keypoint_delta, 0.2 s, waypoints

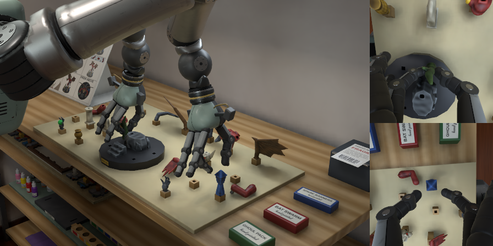R 74 534 1034, 22 94 -25, -74 0 -67, 35, tips 0 -27 144, 23 101 130, 0 26 146, -23 98 133. L -170 572 1325, -17 98 9, 74 7 67, 8, tips 0 13 143, 23 -77 145, 0 -13 146, -23 -77 145. Base. Camera 638, 0 39 92, 100 0 0

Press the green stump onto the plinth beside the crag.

R500500500503500503496500497t500500500i500502498m500500500r500506494 L500496499494499496506500507t500497499i500500500m500507498r500500500 B500500500
